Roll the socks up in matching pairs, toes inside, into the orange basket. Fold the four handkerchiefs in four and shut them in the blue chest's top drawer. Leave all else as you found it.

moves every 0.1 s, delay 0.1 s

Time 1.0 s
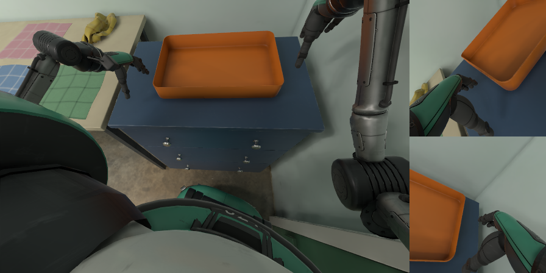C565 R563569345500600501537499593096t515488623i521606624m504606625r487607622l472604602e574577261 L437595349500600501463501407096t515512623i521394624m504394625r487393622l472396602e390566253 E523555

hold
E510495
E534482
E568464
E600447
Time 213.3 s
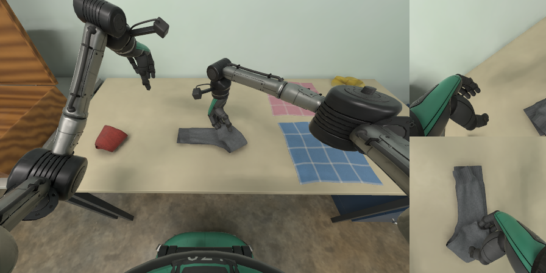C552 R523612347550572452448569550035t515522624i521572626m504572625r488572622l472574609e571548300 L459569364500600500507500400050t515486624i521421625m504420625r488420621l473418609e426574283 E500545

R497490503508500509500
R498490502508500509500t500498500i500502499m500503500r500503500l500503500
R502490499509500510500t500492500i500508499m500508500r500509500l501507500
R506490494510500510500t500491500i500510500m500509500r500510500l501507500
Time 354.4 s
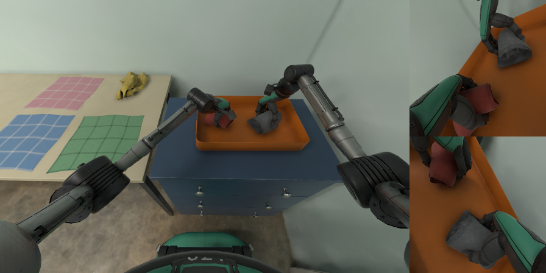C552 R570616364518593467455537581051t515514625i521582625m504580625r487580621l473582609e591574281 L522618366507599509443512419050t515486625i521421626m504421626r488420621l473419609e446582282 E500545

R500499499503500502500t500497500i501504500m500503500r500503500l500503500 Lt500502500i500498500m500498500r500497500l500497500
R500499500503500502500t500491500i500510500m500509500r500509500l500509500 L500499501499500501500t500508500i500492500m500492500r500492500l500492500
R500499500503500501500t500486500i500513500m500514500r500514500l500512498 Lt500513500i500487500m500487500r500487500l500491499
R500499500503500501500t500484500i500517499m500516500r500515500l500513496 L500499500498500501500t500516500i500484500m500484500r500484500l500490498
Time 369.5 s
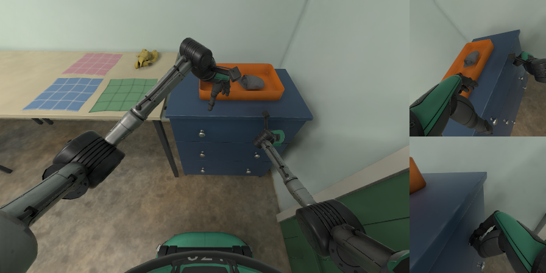C552 R588653376502575567600499498002t524540622i522549625m504565626r487557622l472551610e572595263 L517589364500600500442500419091t515506625i521400626m504400626r487399621l472401605e445571291 E500545

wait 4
R497500497
R497500494
R497501491
R497501488
R497501486500499501500
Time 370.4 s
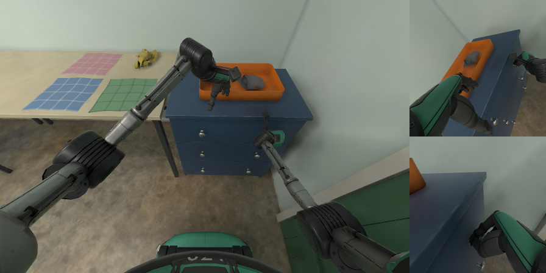C552 R588653375502574567600499498002t524540622i522549625m503565626r487557622l472551610e572596261 L517590364500600500442500419091t515506625i521400626m504400626r487399621l472401605e445571290 E500545

R498501485
R498501484499499500500
R498501486499499500500t495523489
R498501488
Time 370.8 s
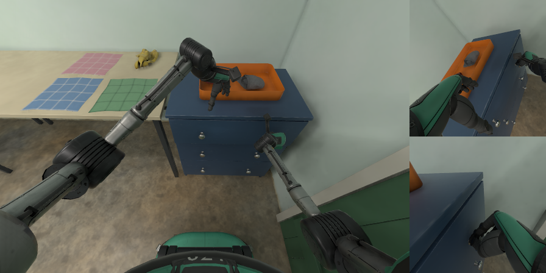C552 R589653371501574567600499499002t524540622i522549625m503565626r487557622l472551610e574598257 L517590364500600500442500419091t515506625i521400626m504400626r487399621l472401605e445571290 E500545

R498501490
R498501490
R498501490
R498501490
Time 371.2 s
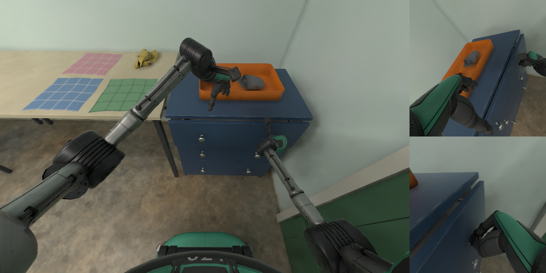C552 R589653367501575567600499500001t524541622i522549625m503565626r487557622l472551610e575599253 L517589364500600500442500419091t515506625i521400626m504400626r487399621l472401605e445571290 E500545

R499501490
R499501491
hold
hold
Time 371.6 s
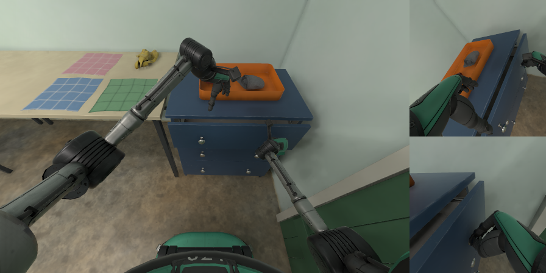C552 R589653364501575567600499500001t524540622i522549625m503565626r487556622l472551610e576600249 L517589364500600500442500419091t515506625i521400626m504400626r487399621l472401605e445571291 E500545

hold
R498501497
R498501490
R498501481
R498501475
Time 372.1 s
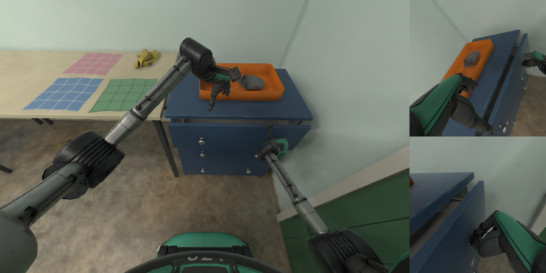C552 R589653362501574567600499500001t524541622i522549625m503565626r487556622l472551610e576600248 L517590364500600500442500419091t515506625i521400626m504400626r487399621l472401605e445571290 E500545

R498501474
R498501475
R498501476
R498501476
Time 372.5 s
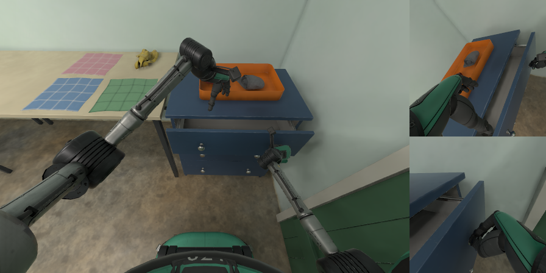C552 R589653354501575567600499500001t524540622i522549625m503565626r487556622l472551610e578602238 L517589364500600500442500419091t515506625i521400626m504400626r487399621l472401605e445571291 E500545

R498501476
R498501475
R498501475
R498501475500499501500
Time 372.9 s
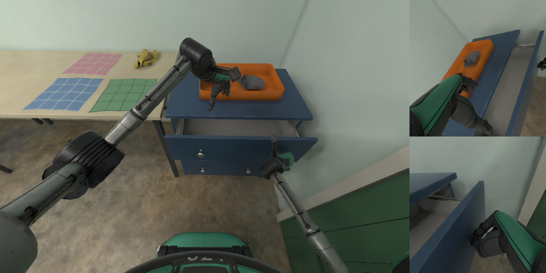C552 R588653344501575567600499500001t524541622i522549625m503565626r487556622l472551610e580602229 L517589364500600500442500419091t515506625i521400626m504400626r487399621l472401605e445571290 E500545

R498501476
R498501476
R498501476
R498501475
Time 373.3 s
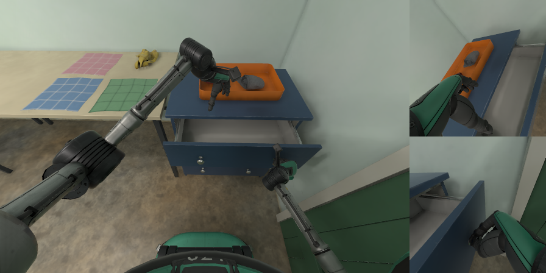C552 R588653334500575567600500500001t524540622i522549625m503565626r487556622l472551610e581601220 L517589364500600500442500419091t515506625i521400626m504400626r487399621l472401605e445571291 E500545

R498501475
R498501475
R498501477
R498501485
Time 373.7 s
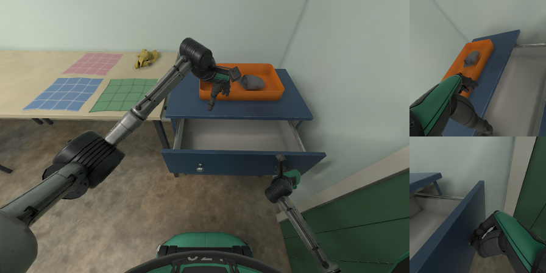C552 R588653324500575567600500500001t524540622i522549625m503565626r487556622l472551610e582599211 L517589364500600500442500419091t515506625i521400626m504400626r487399621l472401605e445571291 E500545

hold
hold
hold
R498501498
R498501496
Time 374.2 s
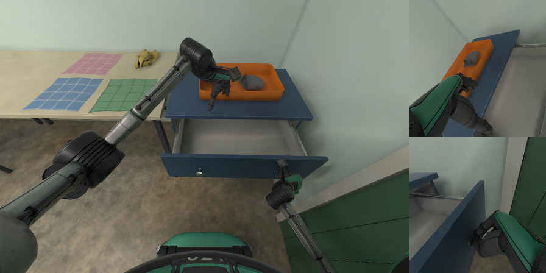C552 R588653321500575567600500500001t524540622i522549625m503564626r487556622l472551610e582598208 L517589364500600500442500419091t515506625i521400626m504400626r487399621l472401605e445571291 E500545

R498501494
R498501492
R498501492
R498501492
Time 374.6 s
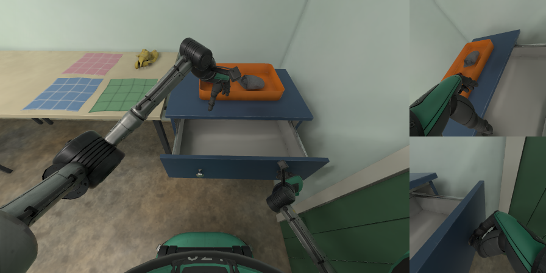C552 R588653319500575567600500500001t524540622i522549625m503564626r487556622l472551610e582598207 L517589364500600500442500419091t515506625i521400626m504400626r487399621l472401605e445571291 E500545

R498501492
R498501492
R498501492
R498501492e504497495
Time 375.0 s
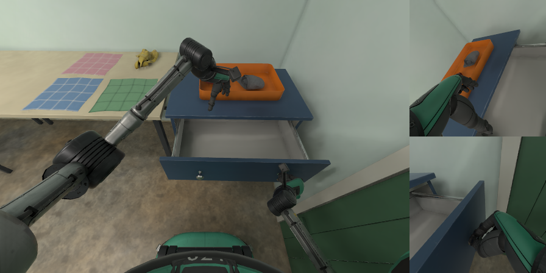C552 R588653317500575567600500500001t524541622i522549625m503564626r487556622l472551610e582597204 L517589364500600500442500419091t515506625i521400626m504400626r487399621l472401605e445571291 E500545

R498501492
R498501492
R498501492
R498501492
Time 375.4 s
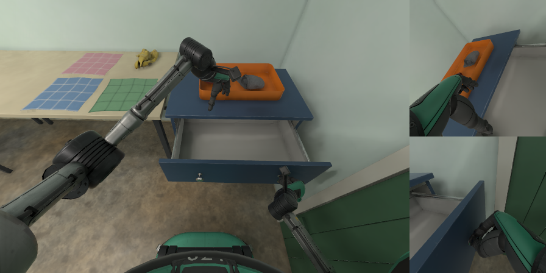C552 R588653314500574567600500500001t524540622i522549625m503564626r487556622l472551610e584596203 L517589364500600500442500419091t515506625i521400626m504400626r487399621l472401605e445571291 E500545

R498501492
R498501493
R498501493
R498501492
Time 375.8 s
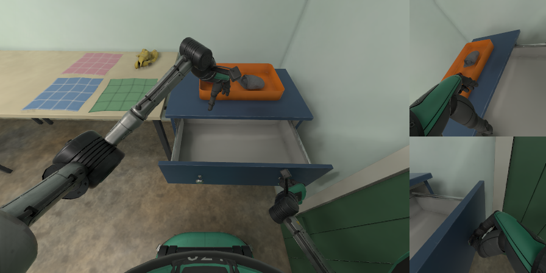C552 R588653312500575567600500500001t524541622i522549625m503564626r487556622l472551610e584595200 L517589364500600500442500419091t515506625i521400626m504400626r487399621l472401605e445571291 E500545

R498501491
R498501492
R498501493
R498501492
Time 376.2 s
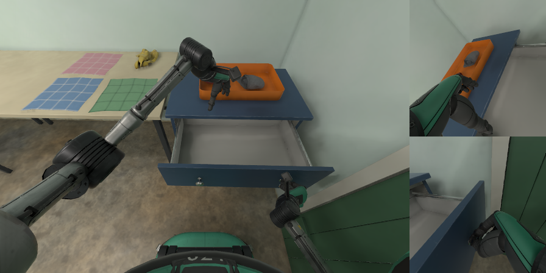C552 R588653309500574567600500500001t524541622i522549625m503564626r487556622l472551610e584594198 L517589364500600500442500419091t515506625i521400626m504400626r487399621l472401605e445571291 E500545

R498501492
R498501492
R498501492
R498501492
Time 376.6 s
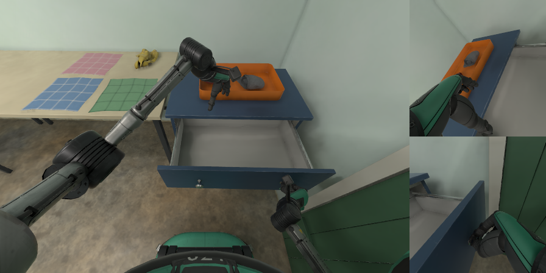C552 R588653306500574567600500500001t524541622i522549625m503564626r487556622l472551610e584593196 L517589364500600500442500419091t515506625i521400626m504400626r487399621l472401605e445571291 E500545

R498501492
R498501492
R498501492e503496496
R498501492
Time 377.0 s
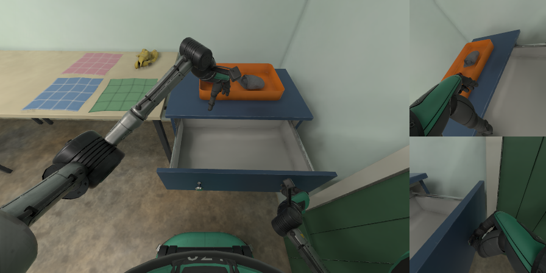C552 R588653304500574567600500500001t524540622i522549625m503564626r487556622l472551610e584591194 L517589364500600500442500419091t515506625i521400626m504400626r487399621l472401605e445571291 E500545

R498501493
R498501492
R498501493
hold
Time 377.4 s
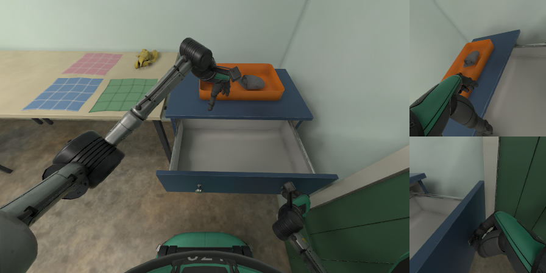C552 R588653301500574567600499500001t524541622i522549625m503564626r487556622l472551610e585590193 L517589364500600500442500419091t515506625i521400626m504400626r487399621l472401605e445571291 E500545

hold
hold
R500500500500500500500
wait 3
R500500500500500500500
hold
Rt495522489
Ri497483492
Rt497521489i497484492
